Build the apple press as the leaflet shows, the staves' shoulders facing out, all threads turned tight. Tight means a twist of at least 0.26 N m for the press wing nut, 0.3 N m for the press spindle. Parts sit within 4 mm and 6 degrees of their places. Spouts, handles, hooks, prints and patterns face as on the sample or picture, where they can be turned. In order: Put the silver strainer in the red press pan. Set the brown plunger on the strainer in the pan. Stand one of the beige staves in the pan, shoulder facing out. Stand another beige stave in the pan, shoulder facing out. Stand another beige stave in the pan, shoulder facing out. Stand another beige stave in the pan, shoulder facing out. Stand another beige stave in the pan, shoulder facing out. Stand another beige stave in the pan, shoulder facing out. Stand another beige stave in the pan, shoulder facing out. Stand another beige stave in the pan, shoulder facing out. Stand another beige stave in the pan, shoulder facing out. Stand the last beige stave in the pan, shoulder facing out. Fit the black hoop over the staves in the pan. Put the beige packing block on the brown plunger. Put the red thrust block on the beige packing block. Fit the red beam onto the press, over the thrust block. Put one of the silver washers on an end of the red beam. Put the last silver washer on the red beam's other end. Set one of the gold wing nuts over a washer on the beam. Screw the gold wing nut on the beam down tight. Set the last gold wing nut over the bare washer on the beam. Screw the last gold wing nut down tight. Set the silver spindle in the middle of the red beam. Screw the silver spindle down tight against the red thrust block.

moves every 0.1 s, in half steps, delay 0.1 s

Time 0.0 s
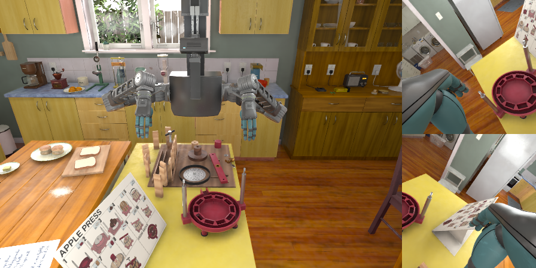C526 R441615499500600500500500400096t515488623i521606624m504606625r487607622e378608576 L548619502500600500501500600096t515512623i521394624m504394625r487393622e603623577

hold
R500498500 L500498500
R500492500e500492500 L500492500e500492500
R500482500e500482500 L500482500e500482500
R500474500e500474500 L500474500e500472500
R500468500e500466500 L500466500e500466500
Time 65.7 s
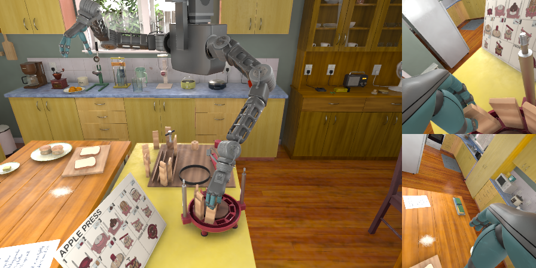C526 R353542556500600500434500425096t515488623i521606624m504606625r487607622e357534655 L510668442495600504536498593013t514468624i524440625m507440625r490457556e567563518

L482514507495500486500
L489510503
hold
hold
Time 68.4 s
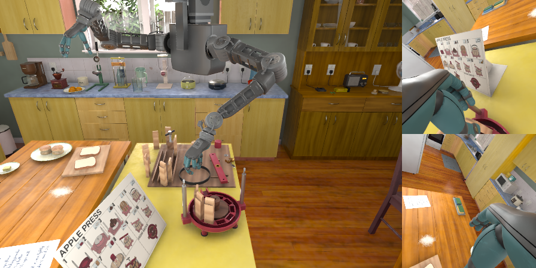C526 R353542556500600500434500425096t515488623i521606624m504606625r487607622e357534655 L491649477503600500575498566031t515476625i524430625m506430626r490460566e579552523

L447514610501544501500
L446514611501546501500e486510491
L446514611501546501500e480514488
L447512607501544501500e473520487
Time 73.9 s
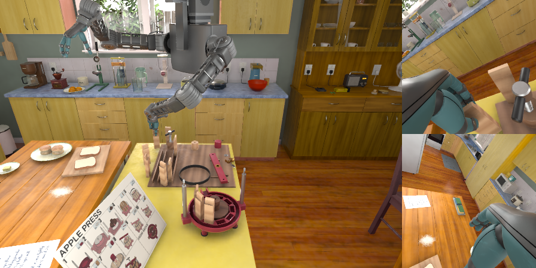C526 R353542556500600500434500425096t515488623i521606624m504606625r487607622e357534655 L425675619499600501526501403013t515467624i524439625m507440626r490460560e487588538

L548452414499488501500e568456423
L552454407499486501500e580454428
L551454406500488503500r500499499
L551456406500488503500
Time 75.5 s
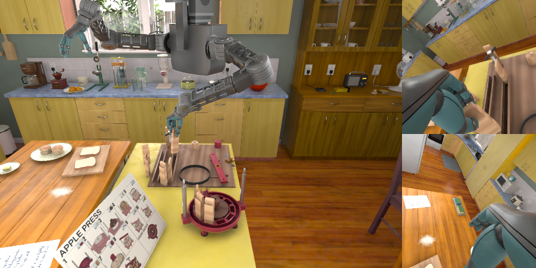C526 R353542556500600500434500425096t515488623i521606624m504606625r487607622e357534655 L467639540491599494560501420013t515467624i524439625m506440626r490457556e563551513

L557526392497484503500e541494522
L557532395497484503500
L558536396496486501500
L558536393496486501500
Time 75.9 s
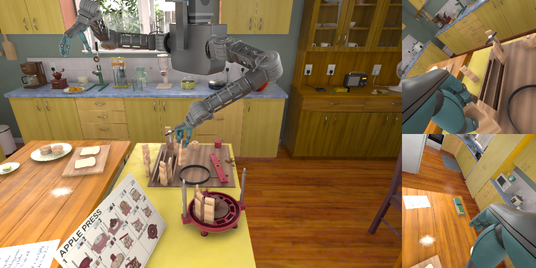C526 R353542556500600500434500425096t515488623i521606624m504606625r487607622e357534655 L479644517490599492569501427013t515467624i524439625m506440626r490457556e573549518

L560536395496486501500
L558536396496486501500
L555534402496486501500
L550530407497486503500
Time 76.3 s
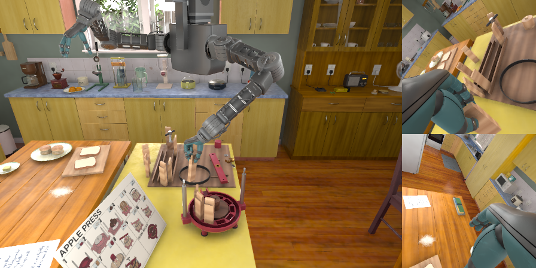C526 R353542556500600500434500425096t515488623i521606624m504606625r487607622e357534655 L492652494490599489576500435013t515467624i524439625m506440626r490457556e574551519

L539524426499490501500e485510493
L526516452497494500500e486504491
L512506475497496500500
L507502490
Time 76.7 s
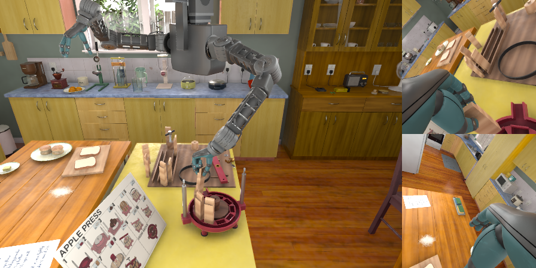C526 R353542556500600500434500425096t515488623i521606624m504606625r487607622e357535655 L500657478489599487581501441013t515467624i524439625m506440626r490457556e571554518

hold
hold
L496518499500508497500
L493536498501514496500
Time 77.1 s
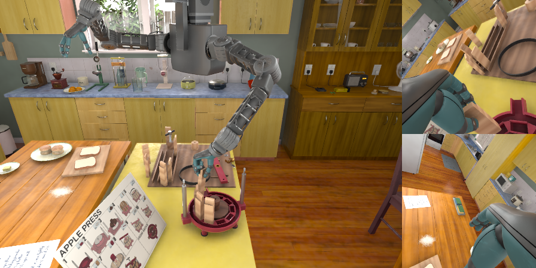C526 R353542556500600500434500425096t515488623i521606624m504606625r487607622e357535655 L501657477489598486581500442013t515467624i524439625m506440626r490457556e571554518

L492536500
L499524499
L501516499
L500512500
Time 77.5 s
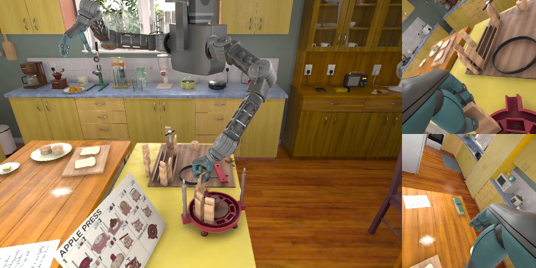C526 R353542556500600500434500425096t515488623i521606624m504606625r487607622e357535655 L500664477490599487577499437013t515467624i524439625m506440626r490457556e565558516

L503510503
L504506504
L504502504
L503500503
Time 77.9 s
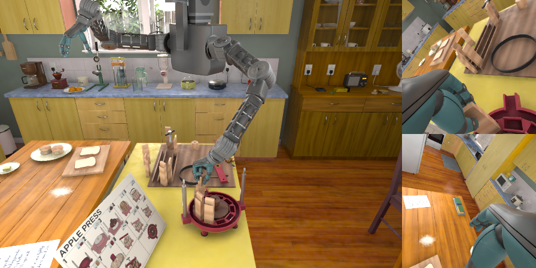C526 R353542556500600500434500425096t515488623i521606624m504606625r487607622e357535655 L500666477490599487578499437013t515467624i524439625m506440626r490457556e565559516

L499504499504502496500
L493508490510502493500t500486495m500507497
L488510484511500492500
L488510481513498490500
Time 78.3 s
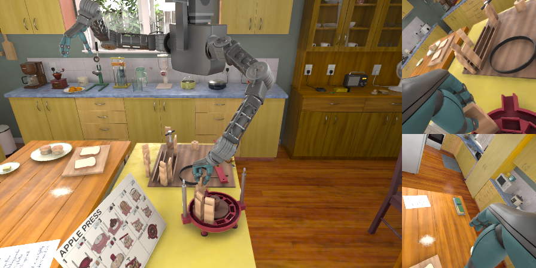C526 R353542556500600500434500425096t515488623i521606624m504606625r487607622e357535655 L500667477493599491577500436013t515467624i524439625m506440625r490457556e562561515

L489512483513500490500
L489512486511500492500
L493508493507500493500
L497502497
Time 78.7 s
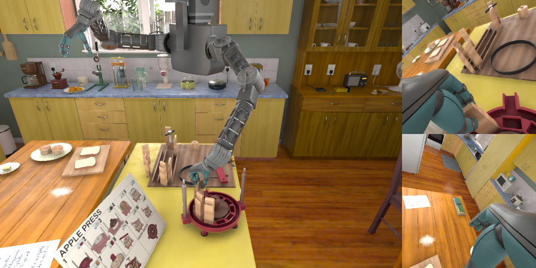C526 R353542556500600500434500425096t515488623i521606624m504606625r487607622e357535655 L498670474499600500577501436013t515467624i524439625m507440625r490457556e552565513

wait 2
Lt500489497i499505498m499505498
Lt500496499i500502499m500502499
Lt500501500i500499500m500499500
Lt500503500i500497500m500497500
Lt500504500i500496500m500496500
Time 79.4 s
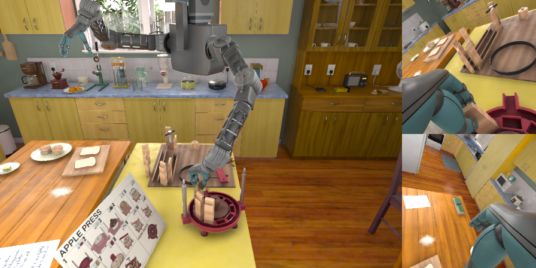C526 R353542556500600500434500425096t515488623i521606624m504606625r487607622e357535655 L498670473501600501577500436015t514469624i524439625m507439626r490457556e550566512

hold
Lt500501500m500497500r500501503
Lt501500500r500502506
Lr500503506
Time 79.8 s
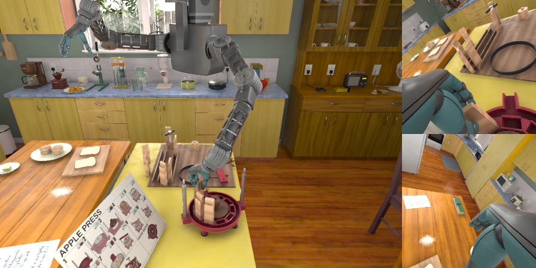C526 R353542556500600500434500425096t515488623i521606624m504606625r487607622e357535655 L498670473501600501577500436022t514472624i524435625m507435626r490458556e550566512

L500494500r500501506
L500484500r500500504
L499466499r500499503
L499452501t500504500i500496500m500496500r500500502
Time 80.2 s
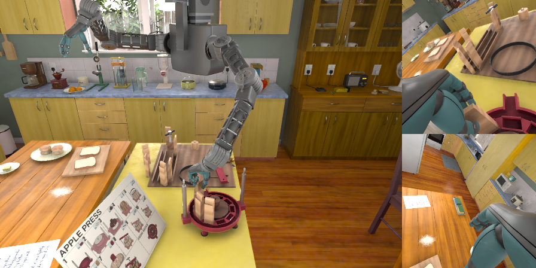C526 R353542556500600500434500425096t515488623i521606624m504606625r487607622e357535655 L498669473501600501577500436023t515472624i524435625m506434626r490460564e551565512

L500442511500498500500
L498440527501496501500
L495448552501492501500
L488462576500488500500
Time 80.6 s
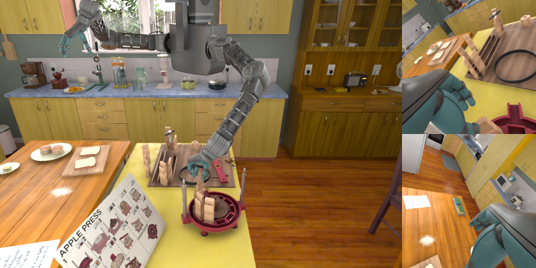C526 R353542556500600500434500425096t515488623i521606624m504606625r487607622e357535655 L497657476501600501578500437030t515476624i524431625m507430626r490460566e560558513

L476482596500484500500
L463494606501482501500e541476519
L447502607501480501500
L435504599500478500500
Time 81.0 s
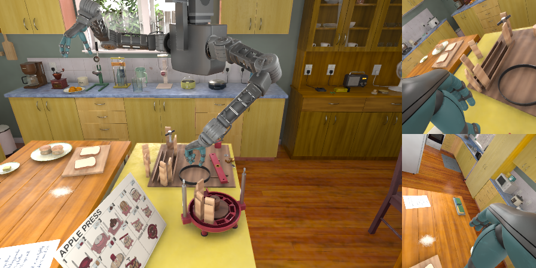C526 R353542556500600500434500425096t515488623i521606624m504606625r487607622e357534655 L493652495501600501585500447031t515476624i524431625m507430626r490460566e572551518

L419508592500476500500
L408506583501476501500
L404504571500478503500e441504471
L407504557500480503500e431504469
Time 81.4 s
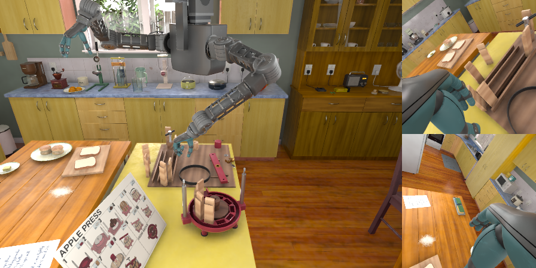C526 R353542556500600500434500425096t515488623i521606624m504606625r487607622e357534655 L476653515501600500592500462031t515476624i524431625m507430626r490460566e569552516

L407504548500480500500e435520476
L406506549501480499500e441548488
L400508549500478500500e436560495
L395512546499476501500
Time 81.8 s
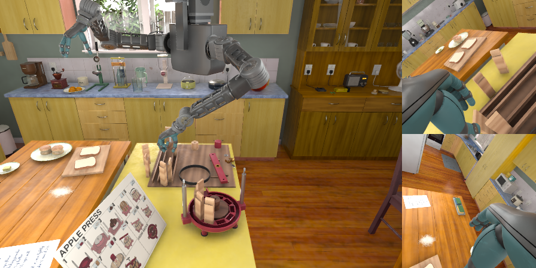C526 R353542556500600500434500425096t515488623i521606624m504606625r487607622e357534655 L456654527500600501597500475031t515476624i524431625m507430626r490460566e554557511

L393518548499478501500
L403530547499480501500
L417538544499482501500
L439546534500484500500
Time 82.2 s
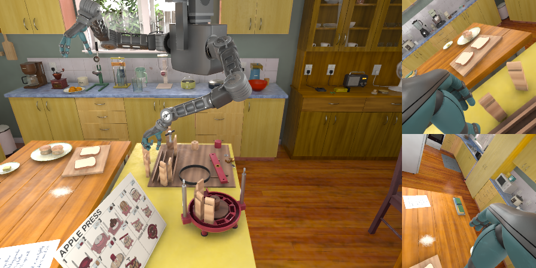C526 R353542556500600500434500425096t515488623i521606624m504606625r487607622e357534655 L434658537500600500600500491031t515476624i524431625m507430626r490460566e538572512

L459546523500490500500
L479536512
L491522506499498501500
L500510500
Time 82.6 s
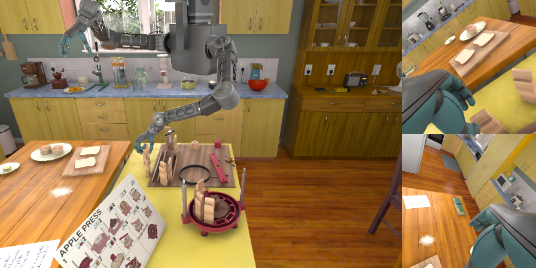C526 R353542556500600500434500425096t515488623i521606624m504606625r487607622e357534655 L424667543500600500600500499031t515476624i524431625m507430626r490460566e528582517

hold
hold
hold
L500510500
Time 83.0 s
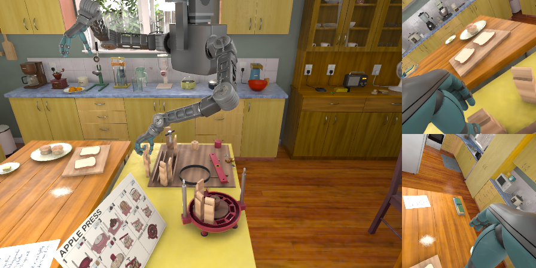C526 R353542556500600500434500425096t515488623i521606624m504606625r487607622e357534655 L424668543499600500600501500031t515476624i524431625m507430626r490460566e528583518

L501524501e490504504
L500540503501500499500e486512508
L500548500e487520513
L501540501e493518513
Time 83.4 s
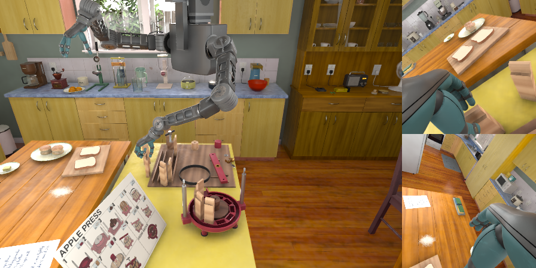C526 R353542556500600500434500425096t515488623i521606624m504606625r487607622e357534655 L424674543500600500600500499031t515476624i524431625m507430626r490460566e526584519

L501524501e497510508
hold
L500504500
hold
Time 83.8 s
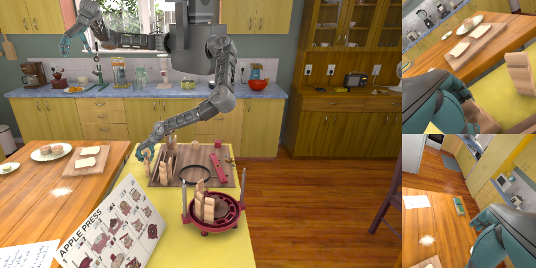C526 R353542556500600500434500425096t515488623i521606624m504606625r487607622e357534655 L424679544500600501600500499031t515476624i524431625m507430626r490460566e525587521

hold
Lt500495500i500504500m500506500
hold
Lt500495500i500504500m500506499
Lt500496500i500504500m500506499
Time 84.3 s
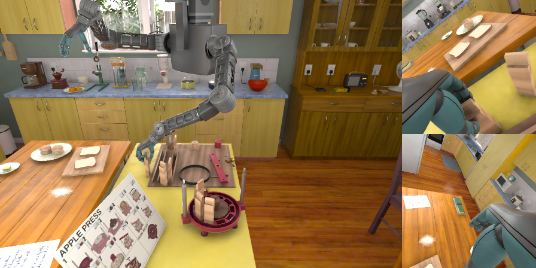C526 R353542556500600500434500425096t515488623i521606624m504606625r487607622e357534655 L424679544500600501600500500022t515472624i524434625m506435626r490460566e525587521

Lt500496500i500504500m500505500
Lt500496500i500505500m500504500
Lt500501500i500505500m500499500
Lt500499500i499500500m500501500
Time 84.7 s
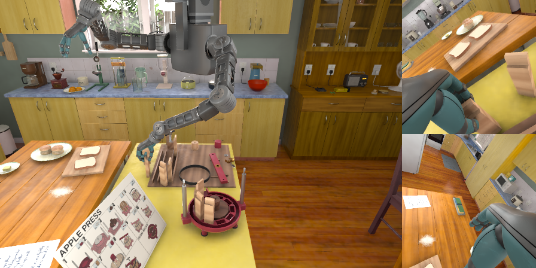C526 R353542556500600500434500425096t515488623i521606624m504606625r487607622e357534655 L424679544500600501600500499015t515469625i524439626m507439626r490460566e525587521

Lt500492498i499501499m500504499r500500499
Lt501486496i499503498m499506497r500500497
Lt501484495i499506498m499507497
L501494501t501486496i499507498r500500497
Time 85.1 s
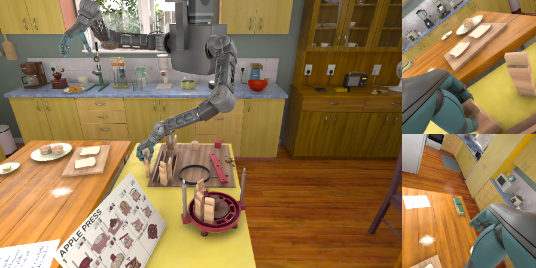C526 R353542556500600500434500425096t515488623i521606624m504606625r487607622e357534655 L424679544500600501600500500013t515468624i524439625m506440625r490460564e525587521

L504484501500498500500m500508497r500500497
L513468502500496500500r500500497
L524454505500492500500r500500497
L548448509501482501500
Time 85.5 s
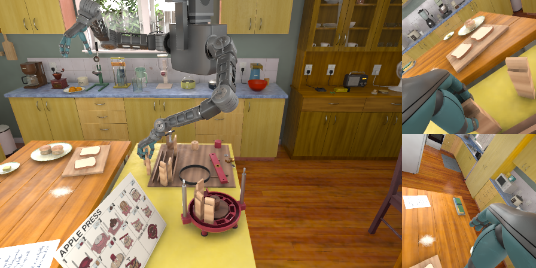C526 R353542556500600500434500425096t515488623i521606624m504606625r487607622e357534655 L426674544500600500600500502013t515468624i524439625m507440625r490460560e527586520

L571448512503474500500m499507497r500499497
L596460513503466500500
L607472510503458500500e604488516
L619482505504452501500r500499499e606480520
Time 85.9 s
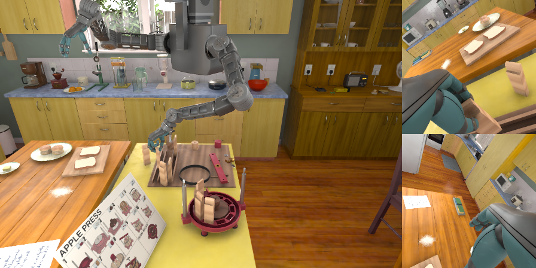C526 R353542556500600500434500425096t515488623i521606624m504606625r487607622e357534655 L442664546499600502597500523013t515468624i524439625m506440625r490459557e544584520

L620484495504448501500
L620490486504446501500
L616490476506444503500r499499499
L609490463504444504500
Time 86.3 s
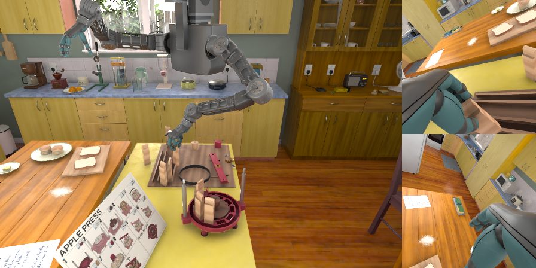C526 R353542556500600500434500425096t515488623i521606624m504606625r487607622e357534655 L468661544496600505581500559013t515468624i524439625m506440625r490458556e567579526

L601490452503444503500
L593492441503444503500
L587492429503442503500
L579490418501442504500
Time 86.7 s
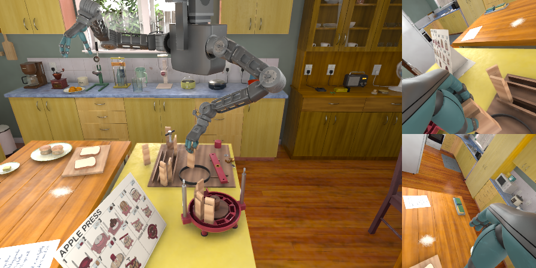C526 R353542556500600500434500425096t515488623i521606624m504606625r487607622e357534655 L489659533491600505550500587013t515468624i524439625m506440625r489457556e581566529

L571490406501444504500
L562490398501444504500
L554490392500446506500
L544490388500448506500
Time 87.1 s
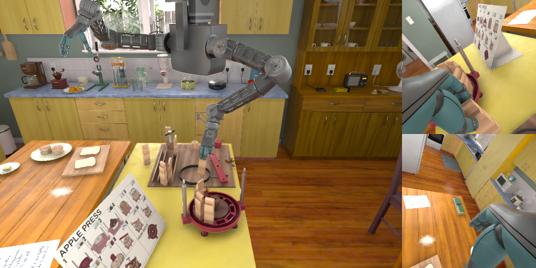C526 R353542556500600500434500425096t515488623i521606624m504606625r487607622e357534655 L504657513486599502510500600013t515468624i524439625m506440625r489457556e586555529

L537492386499452504500
L527496396500458503500
L520500411499466501500
L511502439499478501500
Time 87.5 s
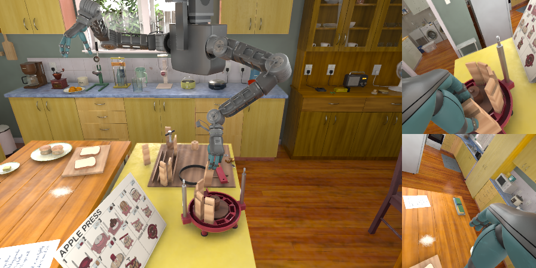C526 R353542556500600500434500425096t515488623i521606624m504606625r487607622e357534655 L511656489484599497476499597013t515468624i524439625m506440625r489457556e585553528

L506504466499488501500
L503504486t500486496i499506498
hold
hold
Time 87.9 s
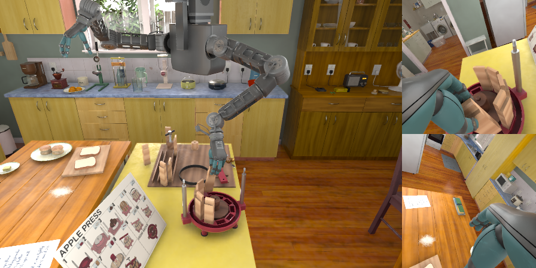C526 R353542556500600500434500425096t515488623i521606624m504606625r487607622e357534655 L512657482483598495469500595013t515468624i524439625m506440625r489457556e584555528

hold
L500520500497504500500
L499538499497508500500e490516496
L497538500499508501500
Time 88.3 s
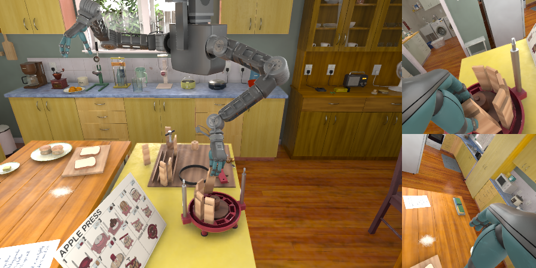C526 R353542556500600500434500425096t515488623i521606624m504606625r487607622e357534655 L512660482483598494470501596013t515468624i523439625m506440625r489457556e584556528

L497522497
L503518500
L500514500
L503508500
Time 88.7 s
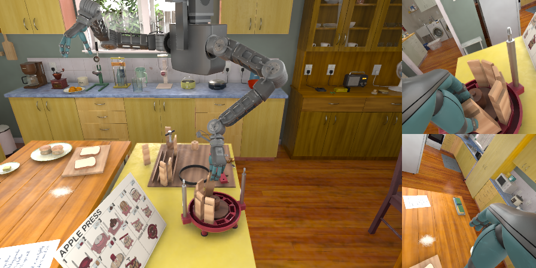C526 R353542556500600500434500425096t515488623i521606624m504606625r487607622e357534655 L512665482482598494473501596013t515468624i523439625m506440625r489457556e582559527

L506504500
L507502502
L504502501
L497504500503500494500
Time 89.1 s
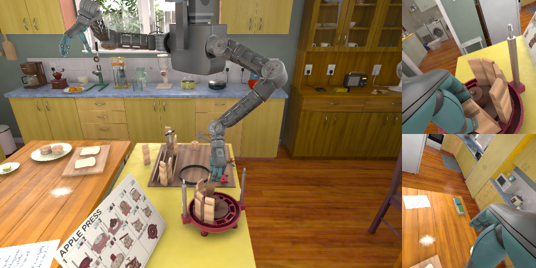C526 R353542556500600500434500425096t515488623i521606624m504606625r487607622e357534655 L513666482482598494473501596013t515468624i523439625m506440625r489457556e582560527

L490506496503500489500
L482508493504500485500
L479510493506500483500
L479512493504500485500
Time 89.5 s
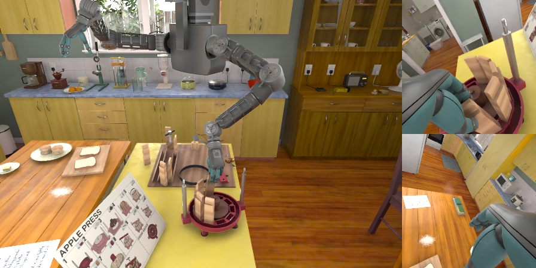C526 R353542556500600500434500425096t515488623i521606624m504606625r487607622e357534655 L511668481491600497473501596013t515468624i523439625m506440625r489457556e579563526

L482512495503500486500
L490508498503500492500
hold
hold
